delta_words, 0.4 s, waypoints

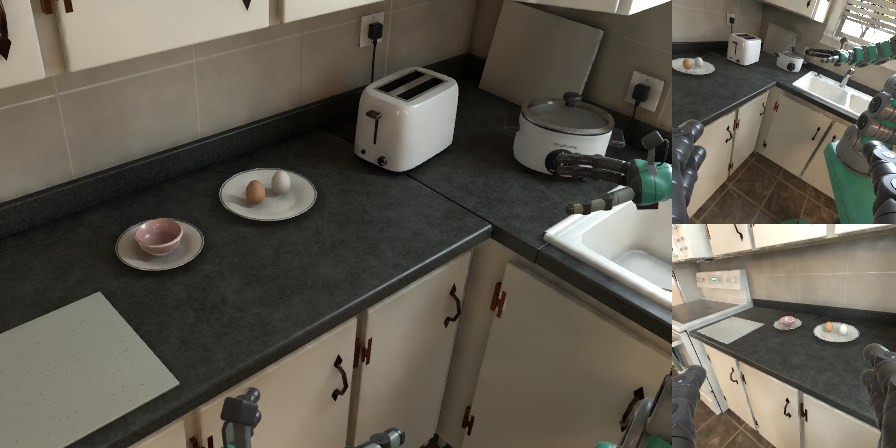R 406 557 930, -96 20 18, 19 4 98, 126, tips 0 -75 146, 12 74 147, -12 74 147. L 7 522 416, 45 30 84, 89 -23 -39, 126, tips 0 75 145, 12 -74 147, -12 -74 147. Camera 837, 3 57 82, 100 -5 0

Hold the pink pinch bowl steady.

R left 16 down 2 away 10 tipaway 1 ccw 1 tipright 1 close 14t500512500i500489500m500489500 L left 8 down 6 away 19 ccw 2 tipleft 1 close 4t500495500i500505500m500505500
